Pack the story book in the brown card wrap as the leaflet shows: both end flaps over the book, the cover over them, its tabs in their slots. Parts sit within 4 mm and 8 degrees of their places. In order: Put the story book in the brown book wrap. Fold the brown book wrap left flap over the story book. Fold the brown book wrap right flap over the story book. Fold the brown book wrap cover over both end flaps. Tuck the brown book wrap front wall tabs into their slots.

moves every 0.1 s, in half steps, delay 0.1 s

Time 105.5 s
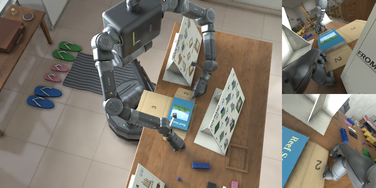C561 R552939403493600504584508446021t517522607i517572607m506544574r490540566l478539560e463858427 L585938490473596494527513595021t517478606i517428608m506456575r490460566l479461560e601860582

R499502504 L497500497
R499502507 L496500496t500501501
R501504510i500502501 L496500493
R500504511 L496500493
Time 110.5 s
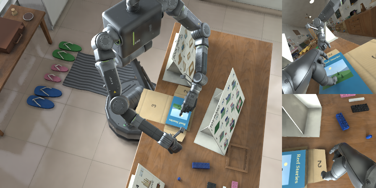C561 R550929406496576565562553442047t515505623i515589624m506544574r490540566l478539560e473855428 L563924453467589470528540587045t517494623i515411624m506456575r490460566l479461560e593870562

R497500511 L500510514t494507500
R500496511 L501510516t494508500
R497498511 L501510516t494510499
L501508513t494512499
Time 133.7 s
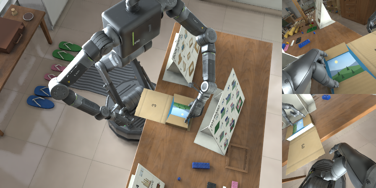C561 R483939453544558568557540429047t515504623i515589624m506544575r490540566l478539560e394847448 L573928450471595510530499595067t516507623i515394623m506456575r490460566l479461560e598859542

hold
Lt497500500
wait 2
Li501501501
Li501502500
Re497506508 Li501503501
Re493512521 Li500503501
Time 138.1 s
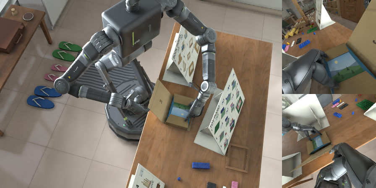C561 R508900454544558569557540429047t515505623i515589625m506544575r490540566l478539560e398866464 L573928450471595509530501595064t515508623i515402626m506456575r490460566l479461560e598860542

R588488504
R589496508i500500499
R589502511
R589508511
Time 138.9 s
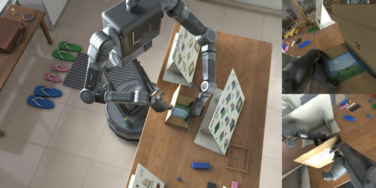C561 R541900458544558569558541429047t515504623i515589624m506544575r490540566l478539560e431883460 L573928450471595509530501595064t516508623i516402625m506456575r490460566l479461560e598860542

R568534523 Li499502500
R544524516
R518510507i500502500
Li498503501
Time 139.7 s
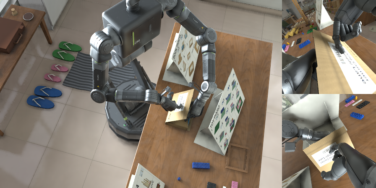C561 R554906463544558568558540429047t515504623i515589624m506544575r490540566l478539560e443887463 L573928450471595509530501595064t516508623i515402626m506456575r490460566l479461560e598860542

R500500497
R499502496
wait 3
Ri499503500
Li499504501
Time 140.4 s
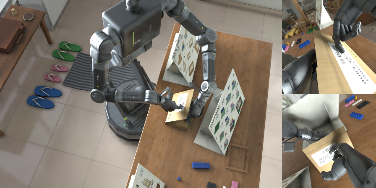C561 R553906462544558569558540429047t515504623i515589624m506544575r490540566l478539560e442887463 L573928450470595508530501595064t516508623i516402626m506456575r490460566l479461560e598860542

hold
hold
Lt498499500i499503500
Ri500502500 Li499502500
hold
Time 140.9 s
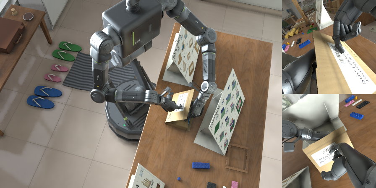C561 R553906462544558569558540429047t515504623i515589624m506544575r490540566l478539560e442887463 L573928450470595509530501595064t516508623i516402626m506456575r490460566l479461560e598860542

L503508506
L506492506
L508470506
R501498501 L511446500i499502500
Ri499502500 L513430496i499500500e527466505
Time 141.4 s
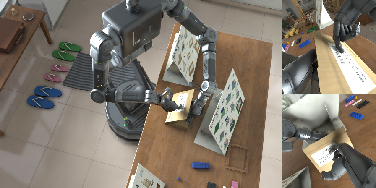C561 R553906462544558569558540429047t515505623i515589624m506544575r490540566l478539560e442887463 L574927451471595509530500595063t515508623i515403626m506456575r490460566l479461560e599859543

L520420495t500502500i500493499e530458502
L526408492t501504500i501491498
L530400490t501504500i501493498
R500500500499500501500 L528402489t501493501i501505501
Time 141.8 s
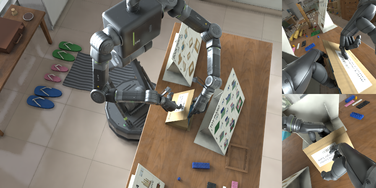C561 R554906462544558569558540429047t515505623i514590624m506544575r490540566l478539560e442887463 L578912450471595509530500595067t514510623i514398625m506456575r490460566l479461560e605851544

R510508499490496507500i501501500 L521436493499500496500t500485501i500513501
R520518497481492513500 L510472496497500491500t500490501i500510501
R524524496476490515500 L503498500496502487500t500488501i500513501m500500498r500500498l500500499
R523526497474490517500i500502500 L504502499495500486500t500499500i500501500m500500499r500500499l500501500
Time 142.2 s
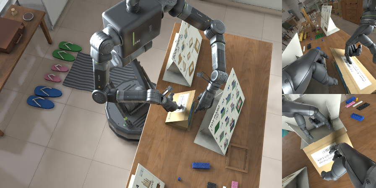C561 R555908462540564566558538428047t515505623i515589624m506544575r490540566l478539560e445887462 L582899449473596508530500595052t515499625i515407625m506456575r490460566l479461560e608846544

R521528499473492518500 L504502499495500486500t500497499i500502499
R518530499473492518500 L503502500496500487500t501484499i501516499m500500499r500500499l500500499
R517532500474492517500i500503499 L503510500497500489500t500501499i500500498m500500501r500500501l500499500
R514532500474490517500 L503524500496500490500t500504499i500496499
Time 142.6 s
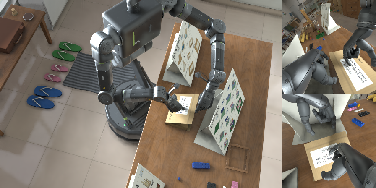C561 R559914461529578555558531425047t515505623i515588624m506544575r490540566l478539560e453886460 L583900448482598505530500595041t515492624i515415625m506456573r490460565l479461559e608845545

R511534500477492514500 L501544499t498508499l500500501
R508534500481494513500i500503500 L501560499t499503499
R504532501490496507500 L500570500e485526493
R501528501494498503500 L500568500
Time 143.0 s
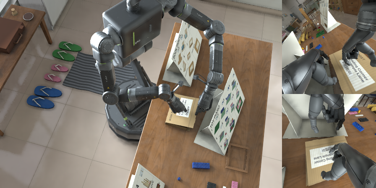C561 R561922460518588543560525424047t515505623i515590624m506544575r490540566l478539560e459886460 L584907448486599504530500595046t514495623i515411624m506456574r490460566l478461560e607848545

R499518501 L500546500t501501500
Ri499501500
R497504503501500501500
L499498501
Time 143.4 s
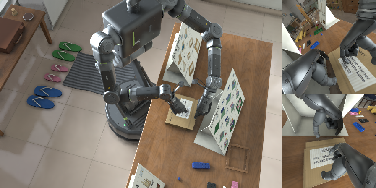C561 R562925460517590541560523424047t515505623i515590624m506544575r490540566l478539560e459886461 L585917448486599504530500595047t515496623i515411624m506456574r490460566l478461560e604851543

hold
hold
Ri499501500
L496496501
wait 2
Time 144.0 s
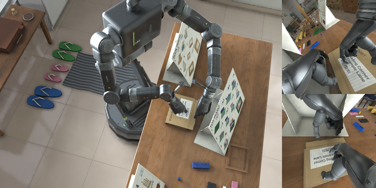C561 R562925460517590541561523424047t515505623i515590624m506544575r490540566l478539560e459886461 L584917448486599504530500595047t515496623i515411624m506456574r490460566l478461560e604851544

L499498501
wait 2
L501518499
L504538499
L503548500503500503500
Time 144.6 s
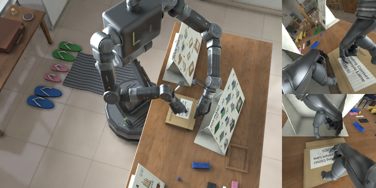C561 R562925460517590541561523424047t515505623i515590624m506544575r490540566l478539560e459886461 L585919448486599504530500595047t515496623i515411624m506456574r490460566l478461560e604852544

L504540499501498504500
Ri500500501 L501532499503498506500
R496502501 L501526499503500509500
R491492503 L500516500
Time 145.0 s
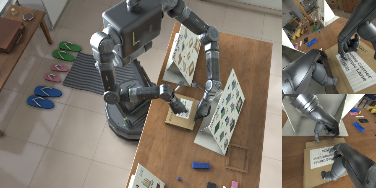C561 R562925460517590540561523424047t515505623i515589624m506544575r490540566l478539560e459886461 L585927448483598505530500596047t515496623i515411624m506456574r490460566l478461560e601856542

R484482507 L500512500501500504500
R463480514 L500506500t498499500
R443486522i500500499 L499506501501500501500t497499500
R430498526 L500508503501500501500i499499500
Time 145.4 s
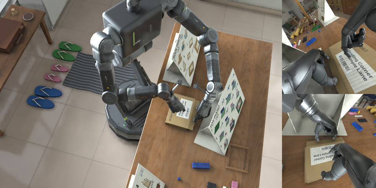C561 R557922462517590541560524424047t515505623i515590625m506544575r490540566l478539560e457886461 L585928448480598506530500595047t515496623i516411624m506456574r490460566l478461560e599857540

R432502525i500500499 L500510503
R446510519 L500510503501500501500t498499500
R465516512 L500512500
R483524505 L501514501501500501500
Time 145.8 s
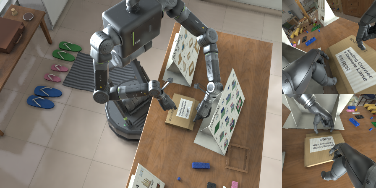C561 R545923466517590541560524424047t515505623i515590624m506544575r490540566l478539560e445887463 L585929448478597506530500595047t514496623i515411624m506456574r490460566l478461560e599858540

R496528501 L501516501501500501500
R500522500 L500522503503500503500
Ri500502501 L497530503503500506500
Ri499504501 L493530504503500506500i499500499
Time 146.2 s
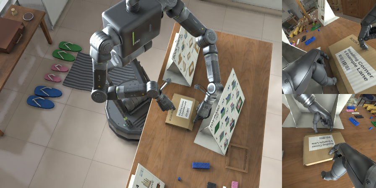C561 R545925465519590540561521423045t515505623i516586623m506544575r490540566l478539560e442887464 L585931448477597507530500595047t513495623i515410624m506456574r490460566l478461560e598859538

R497518506i499505501 L487522507
Ri499506501 L484512507501500501500t499500500
Ri499508501 L483506508
L480504508
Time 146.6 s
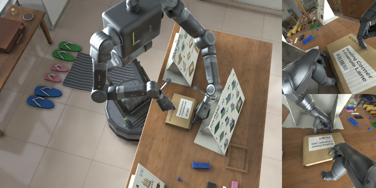C561 R545925465519590539561521423045t515504623i516585624m506544575r490540566l478539560e441887464 L584934448474596508529500596047t511495623i513410623m506456574r490460566l478461560e596861538

Ri499509500 L479502510i502501501
Ri499511499 L476502510i504502502
Ri499512499 L474502511t502501500
Ri499513499 L473502510i505503501
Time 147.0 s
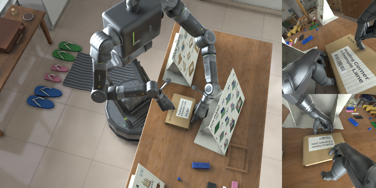C561 R545925465519590539560521423044t515505623i515584624m506544575r490540566l478539560e441887464 L581934449475597507529500596047t509495623i512409624m506456574r490460566l478461560e596861540

Ri499514499 L474502508e503498503
Ri499515499 L479502507
Ri499516499 Li506504501
Ri500517499
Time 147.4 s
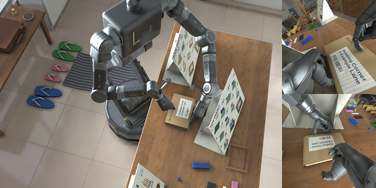C561 R545925465519590539560521423045t515505623i514584624m506544575r490540566l478539560e441887464 L580934450475597507528500596047t508495623i512409624m506456574r490460566l478461560e597860541

Ri500518499 Li507505501
Ri500519499
Ri500520499 L489502503i508505501
Ri500520498 L503502497i508506501
R499518504i501521497 L516496493i508506501
R500512503i501521497 L524486490
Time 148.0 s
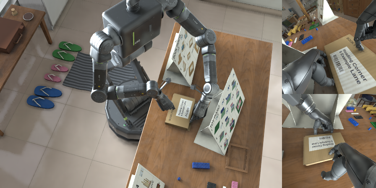C561 R544925465519590539560521423045t515505623i515585625m506544575r490540566l478539560e441887464 L580934450475597507527500596047t509495623i514409624m506456574r490460566l478461560e597860540

R500510503i500521497 L520464506496502501500t502501500i504505500
L510434535490498501500t503501501i500502500
R501510499 L498416566483494503500t503500500i496497499
L488410582479492504500t502500500i495496500e558462628
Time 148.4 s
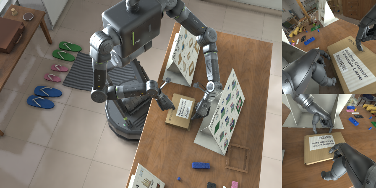C561 R544925466519590540561522423049t515505623i516593624m506544575r490540566l478539560e441887464 L583928451474597505528502596045t513496623i521415625m506456574r490460566l478461560e600858544

Ri498512497 L483424592474492505500i495496500
Ri498509497 L485448599472492511500
Ri498508498 L485494593472496517500e489512629
Ri498506498 L484550572474504522500e454556593
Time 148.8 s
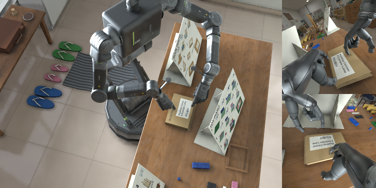C561 R544925466518590540561522424050t515505623i516596624m506544575r490540566l478539560e442887464 L580913468473595488523519595047t515496623i515411624m506456574r490460566l478461560e607852570

Rt499500500i498505499 L475584544483514525500
Ri498504499 L469584514491522528500
Ri498502499 L468556493497520523500
Ri498501500 L476530481500512514500
